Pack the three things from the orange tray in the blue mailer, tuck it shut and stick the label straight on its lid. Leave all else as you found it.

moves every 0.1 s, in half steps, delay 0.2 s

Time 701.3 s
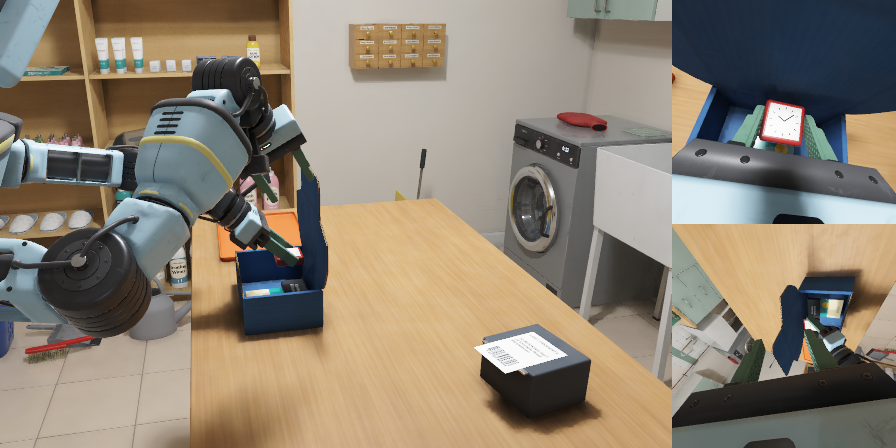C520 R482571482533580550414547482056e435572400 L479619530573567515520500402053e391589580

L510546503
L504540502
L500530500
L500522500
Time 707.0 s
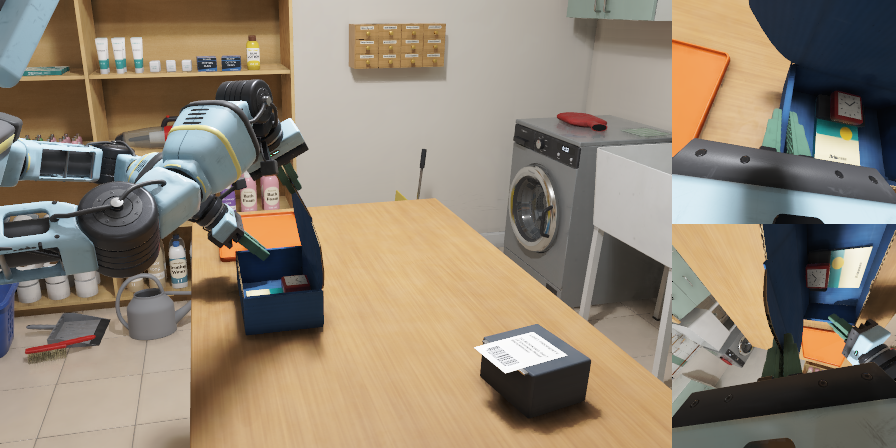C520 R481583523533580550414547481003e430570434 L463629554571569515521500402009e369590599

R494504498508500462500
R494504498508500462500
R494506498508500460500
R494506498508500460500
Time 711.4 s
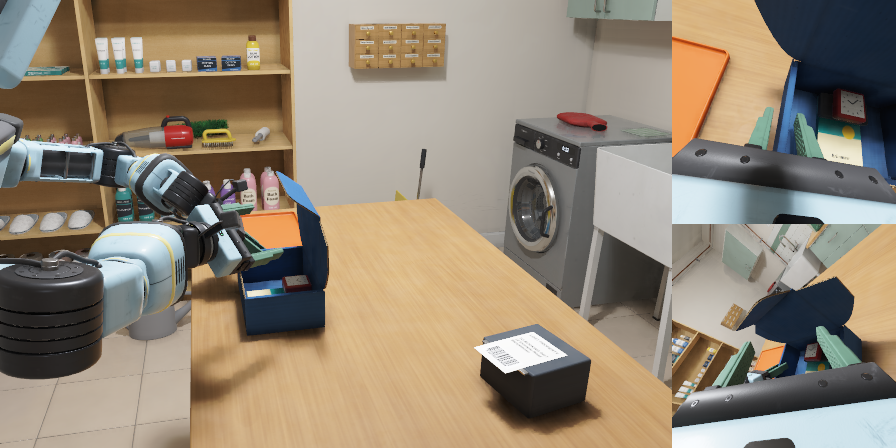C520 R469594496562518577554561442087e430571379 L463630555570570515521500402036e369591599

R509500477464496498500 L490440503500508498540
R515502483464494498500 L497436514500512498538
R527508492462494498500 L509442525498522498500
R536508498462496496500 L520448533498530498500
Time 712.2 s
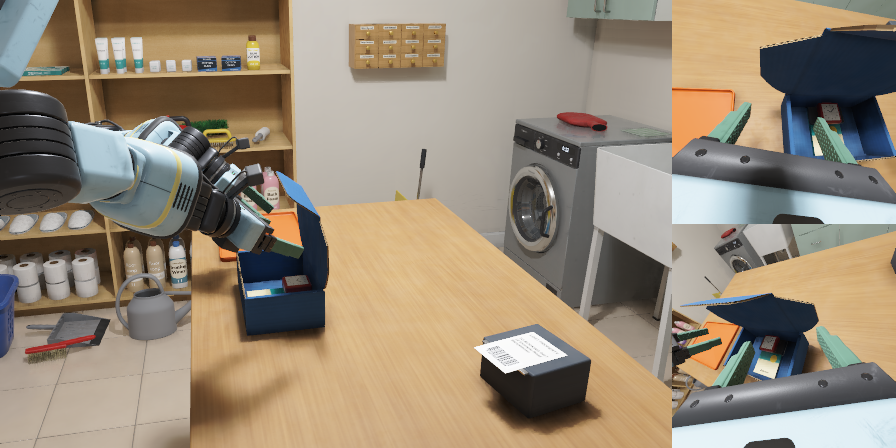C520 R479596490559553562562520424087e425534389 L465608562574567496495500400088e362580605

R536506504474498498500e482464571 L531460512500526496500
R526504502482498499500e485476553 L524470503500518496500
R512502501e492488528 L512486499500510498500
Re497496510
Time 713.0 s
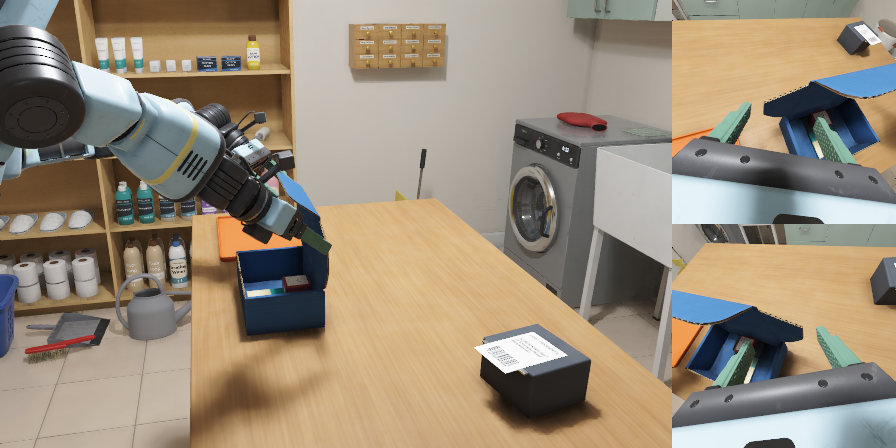C520 R489597491559564549564500423087e420521410 L473597566573564478472500404088e363576605

R498502500
R498504500
hold
hold
hold
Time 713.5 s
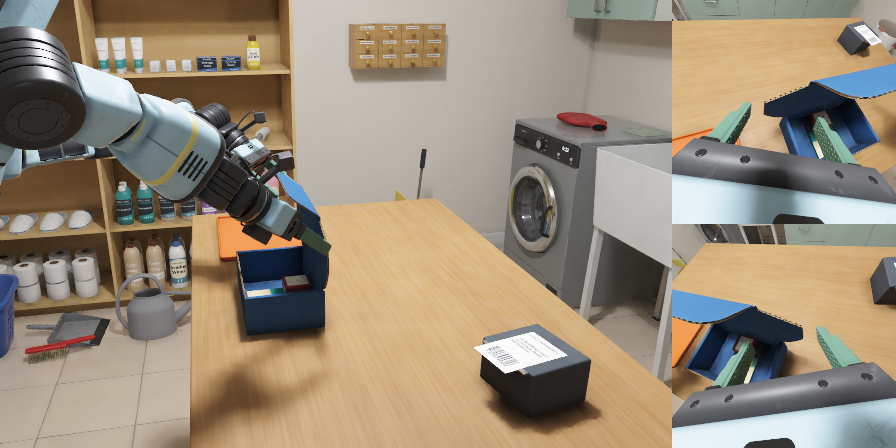C520 R489598491559564549564500423087e420522409 L473597566573564478472500404088e363576605

R510510509e512518503 L512512497
R519522517e524538505 L526522494
R527532522e528548508 L535530490
R529530522500500498500e525548509 L535528490500498500500
R525524521e524548505 L529524490
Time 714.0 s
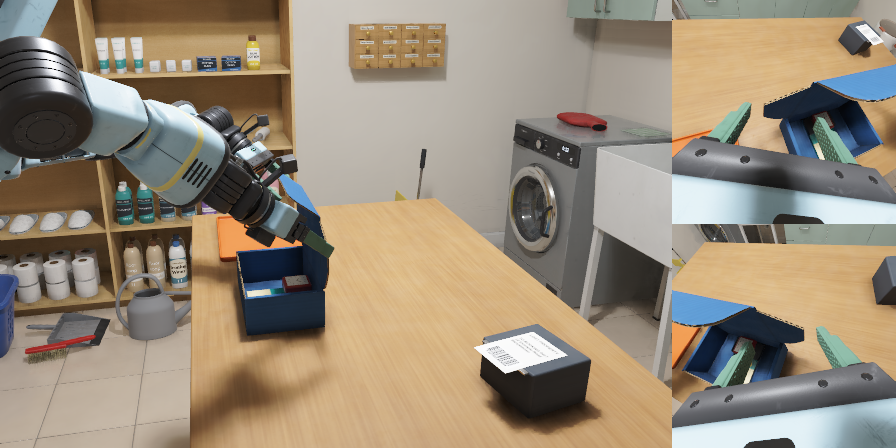C520 R490600493558565549564500423087e423526410 L475599566573564478472500404088e365577604

R519520517e518540503 L522518493
R512512507500500500500e510524499 L514510497
hold
hold
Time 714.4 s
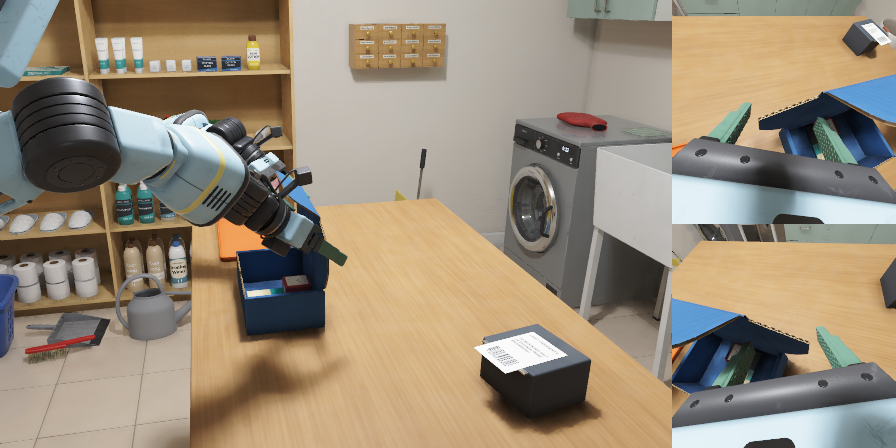C520 R496606497559564549564500423087e428535412 L482605564574564479473500404088e370579601

R500500502500500500472 L498500500500500500471
R500500502
hold
hold
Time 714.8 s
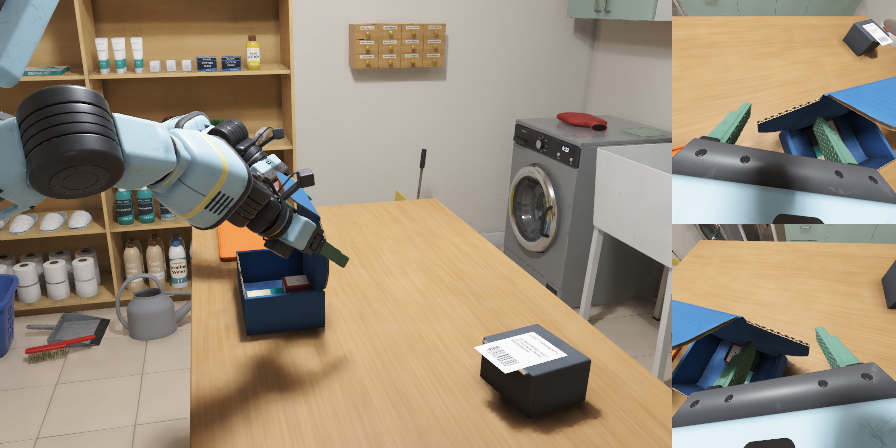C520 R496606498559564549564500423078e428536412 L482605564574564479472500404087e371579601

hold
hold
R500500498500500500491 L500500500500500500491
R496500496500504500500 L496500502500496500500
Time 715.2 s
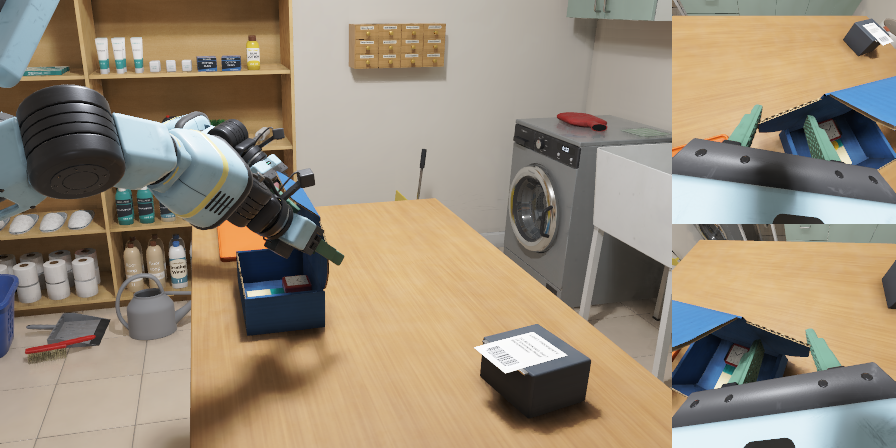C520 R496606498559564549564500423059e428536412 L482605564573564479473500404059e371579601

R492500494500508502490e503506488 L492500504500492502483
R490500493498510504500e503506490 L490500501500490504500
R488502497498510504495e502506494 L490502497502490504495
R486502497498512504500e502506496 L486502497502488504500
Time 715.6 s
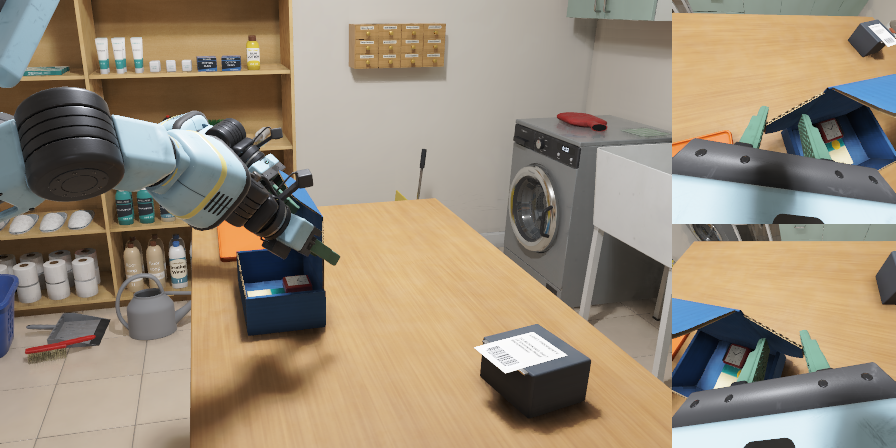C520 R496606496560565546561500421044e428537410 L481605565574565482477500403043e370579601

R482504499498514504490e502506500 L482502495500486504492
R480504501498516504500 L480504493500484506500
R480504505498516504490 L483504489500482506492
R478504507498518506493 L483504485500480506500e508490496
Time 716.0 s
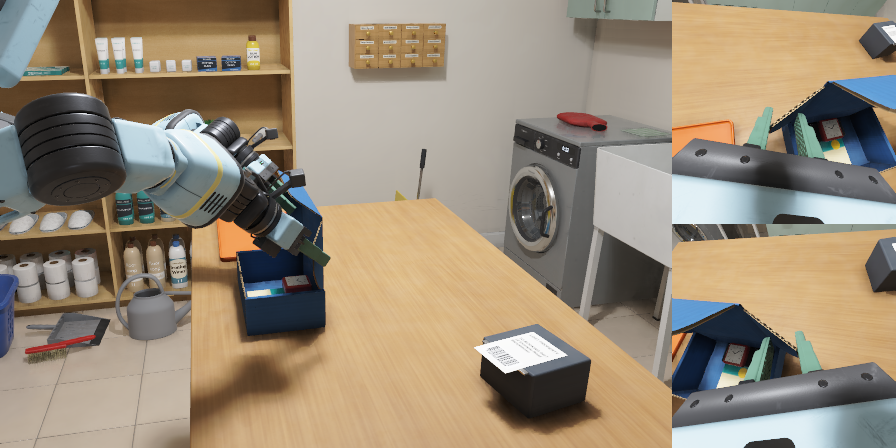C520 R492607495563568539553500415031e429538409 L478606565573568490486500401032e369578602

R477506509498520508493 L483504483500480508493
R477506515496520508496 L485504479500480508500
R479506517496522508494 L487506477500478508494
R481506521498522508500 L491506475500478508500
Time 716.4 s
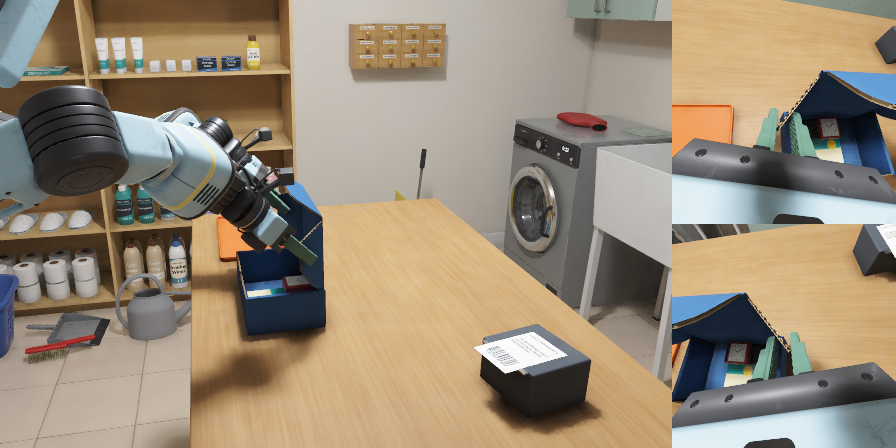C520 R488607496564571529541500409017e428537414 L474606562570571500500500400018e370577601

R485506521500522508496 L496506474500478508495
R487506523498522508500 L498504472500478508500
R491506523498522506492 L501504476500478508500
R495502514500514504500 L503502486500486504494
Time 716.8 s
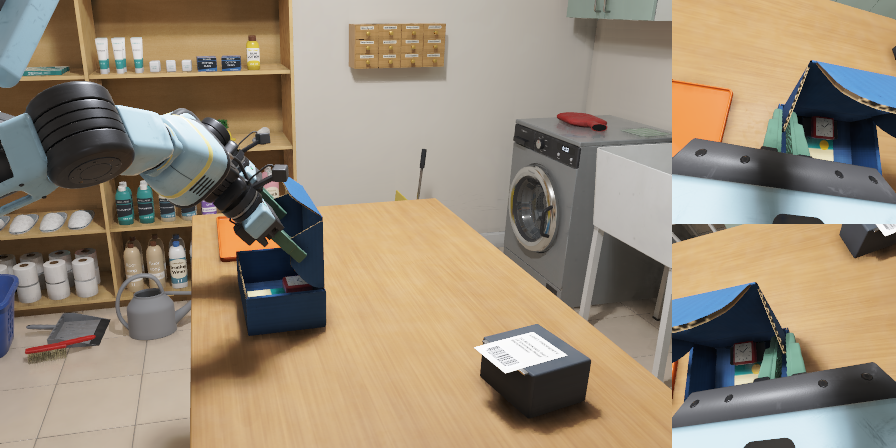C520 R484608500564575517525500403008e427537422 L472607557565575511516500401007e376577598

R500502502500504502500
L500500502
hold
hold
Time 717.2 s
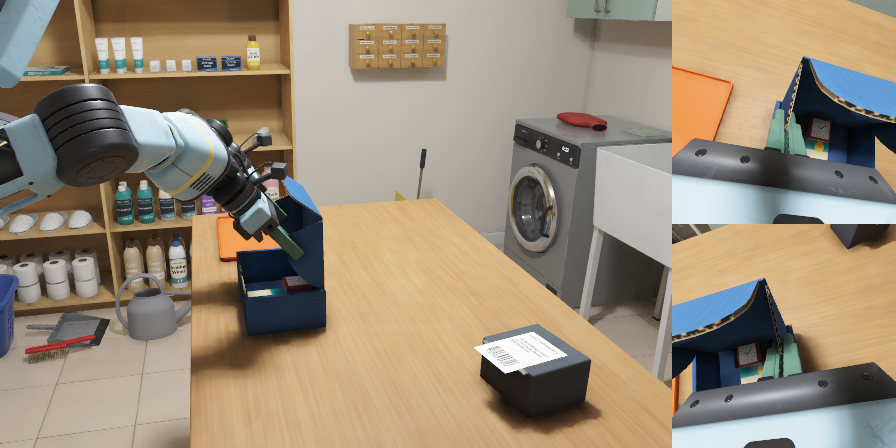C520 R484608502564576511518500402003e426538428 L473607554562577516524500403002e381576594

R496506500500500494500 L496502492500514496513
R492508498503500486500 L491502483500526492519
R488512497503498478500 L481504477501534490500
R486514497505498476500 L477506483501536488505
R484518497506500470500 L473512486499536488500
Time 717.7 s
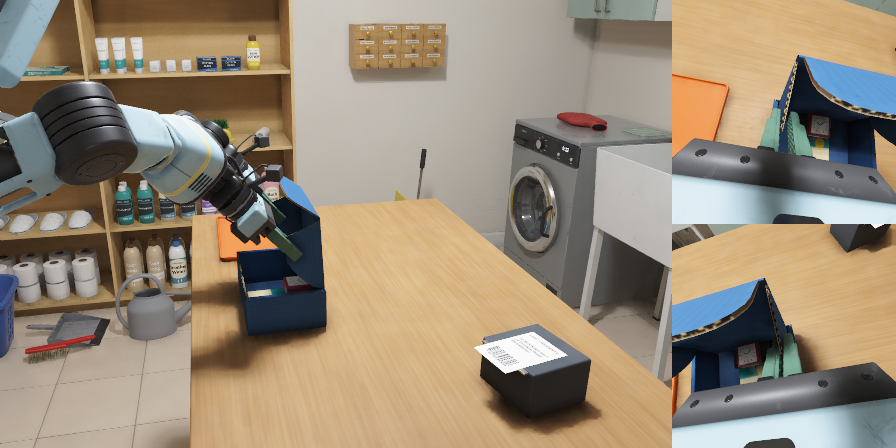C520 R483609502568572512518500402003e426537428 L472608553566575510515500401019e378577596

R482520497506500466500e507526512 L473516490497534490500
R484518499506500470500e510530509 L476516493498528492500
R488514499505500478500e508526508 L482512493498522494500
R492512500503500482500e510528507 L484512495498520494500
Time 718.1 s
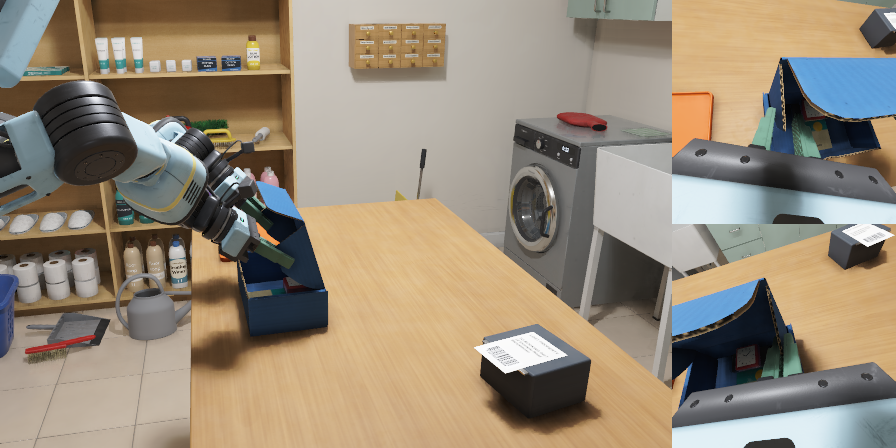C520 R479612501582555516518501402003e426539429 L466610550572569492489500401025e368580602

R492514500503500480500e512540503 L486512495498520494504e484504507
R492514500503500480500e510538505 L486514497498518496500e477498511
R494514500503500482500e510540503 L488512497496518496500
R494512500503500482500e510544501 L488514497496518494500
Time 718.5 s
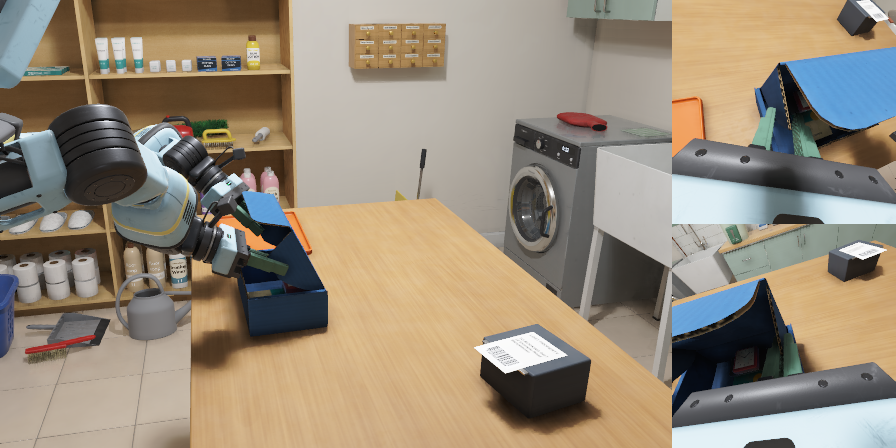C520 R477615501590540518518502402003e428545430 L463613549573566481474500403028e362581605

R494516500503500478500e508544504 L488516497498518494500
R494518500503500476500e505550510 L486518497498522494500
R494520500506500472500e506562508 L486520497496524494500
R494518500503500476500e504556506 L490518499496518496500
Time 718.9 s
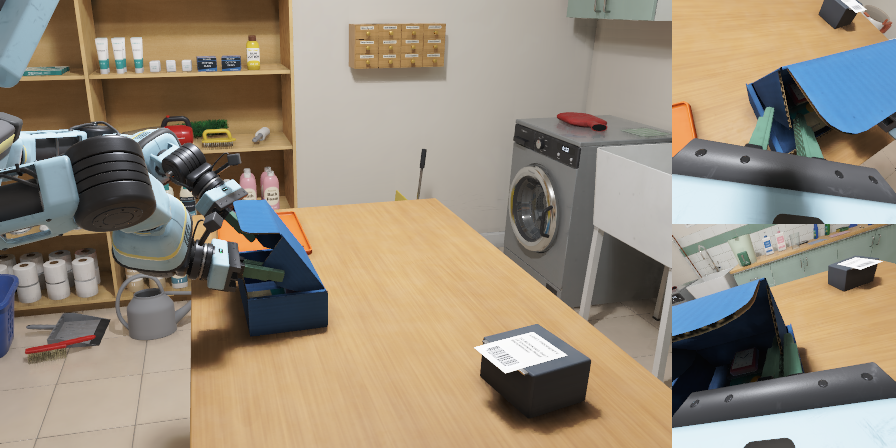C520 R476618500595526519519503402003e430554431 L460616548572562470462500408029e357581607

R496512500501500484500e502540504 L492510502496512496500
R498506500500500492500 L483494511498506498500
L475476521500502500471
L480468527502500502500
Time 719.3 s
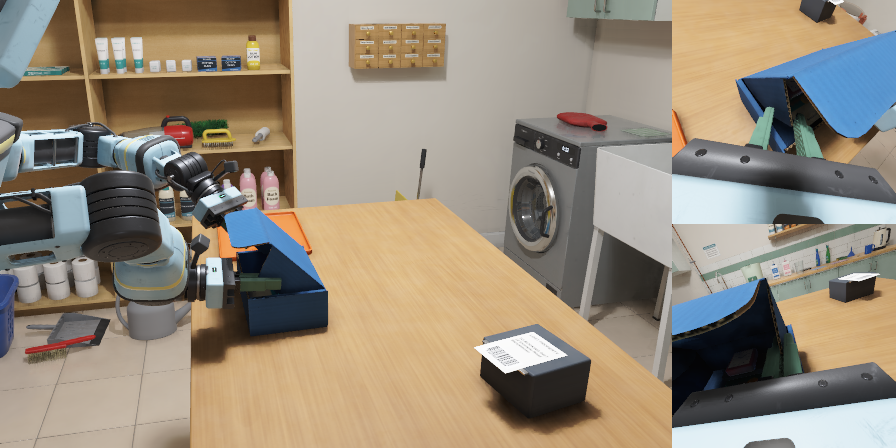C520 R475621500598508520520503402003e431566432 L457619549570559459449500414029e352581609

L494472528504498506500
L525480525505494514500
L555484525507490520500
L577486527511486525500
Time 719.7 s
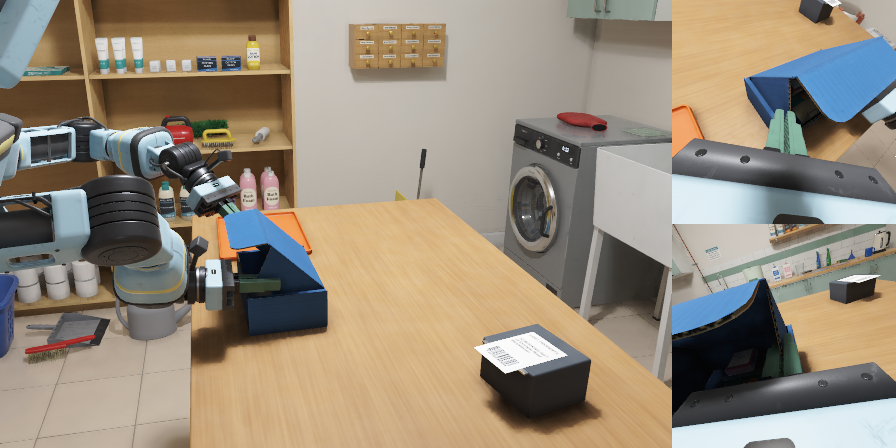C520 R475621500598509520520503402003e431566432 L454614554569560460450500413000e349578610

L586484529512484529500e599476458
L583484521512484529500
L574486508512486527500
L557494483511486525500
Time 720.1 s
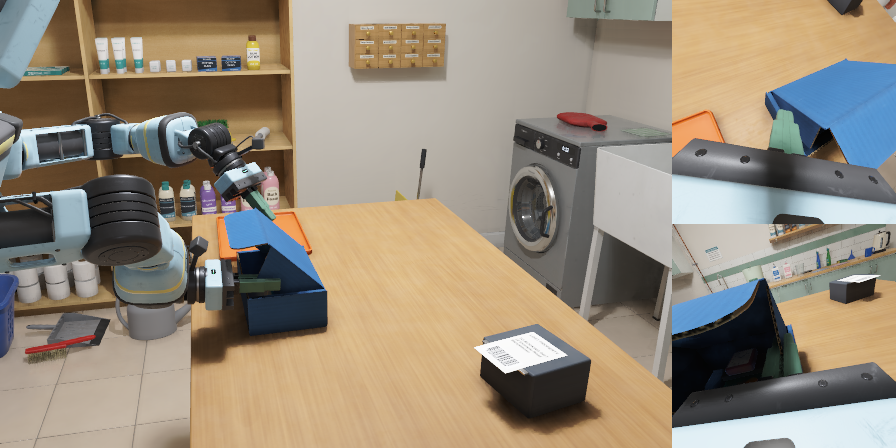C520 R474621500598509520520503402003e431566432 L469611560560574470458497409000e365575604

L540498458511486523500
L526506433511488521500
L515510415511490521500
L509510406509490519500
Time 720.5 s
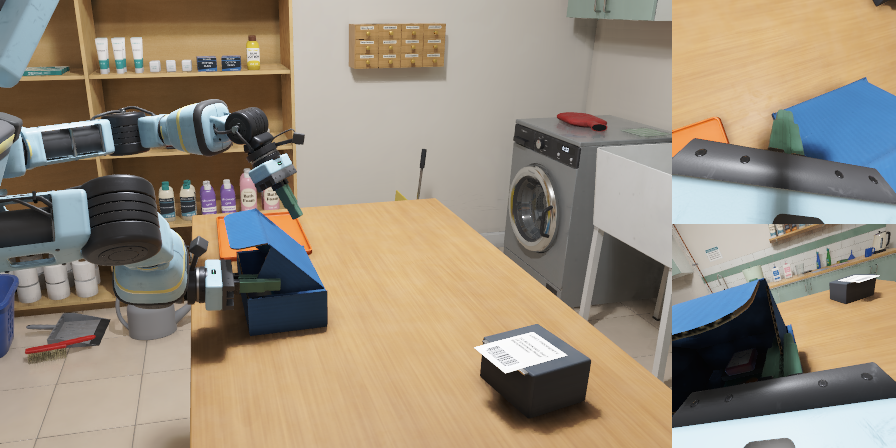C520 R475621500598508520520503402003e431566432 L482609555546587483469497405000e387569588

L507508412509490517500
L504510434507492512500
L499510456504494508500
L491514475
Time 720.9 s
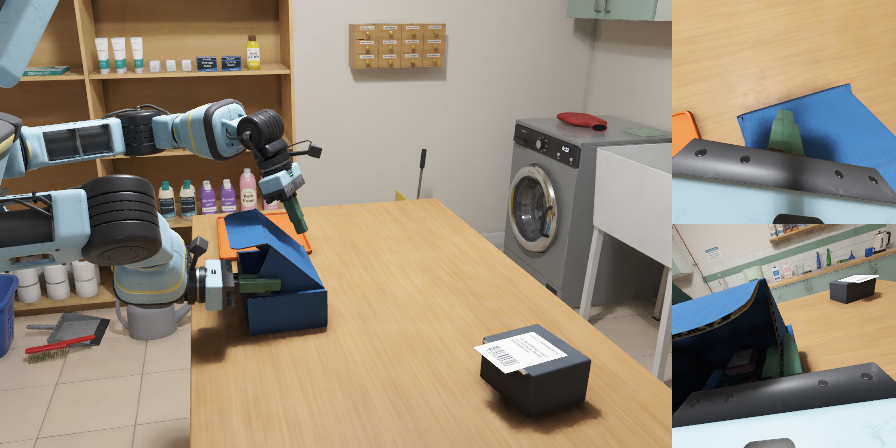C520 R475621500598508520520503402003e431566432 L484610536535593491476500403000e398567574

L489516487500500502500
L492512498
hold
hold
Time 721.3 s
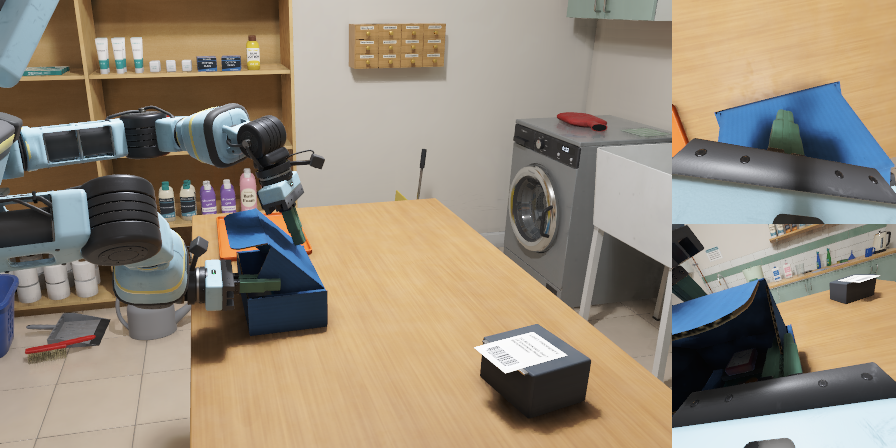C520 R475621500598508520520503402003e431566432 L483613531532594493478500402000e399567572

hold
L498510502500498500500
R502502500500502500522 L498518502
L498514502500498500500
hold
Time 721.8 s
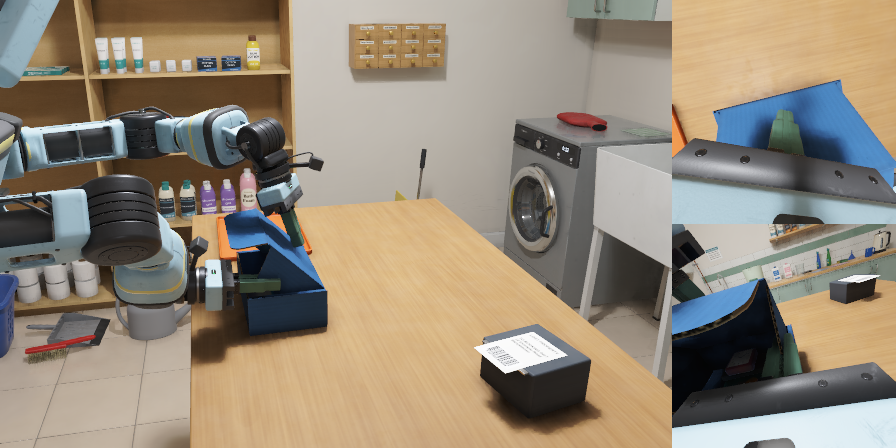C520 R475621500598508520520503402003e431566432 L482614531532594493479500402000e399568573

hold
R496498500
R476494497
R452488491
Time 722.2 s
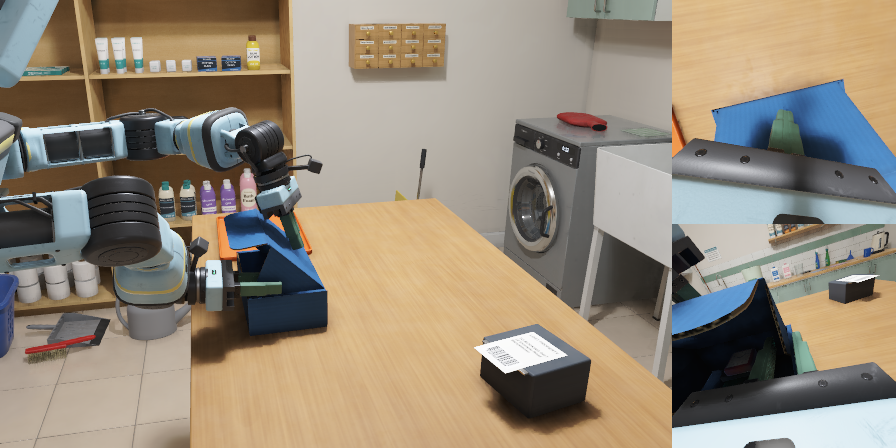C520 R475621500598508519519503402025e431566432 L482615531532594493479500402000e399568573

R427482486
R413478485500498500500
R420472495498492504500 L500508500
R440466506496484508476e498458494
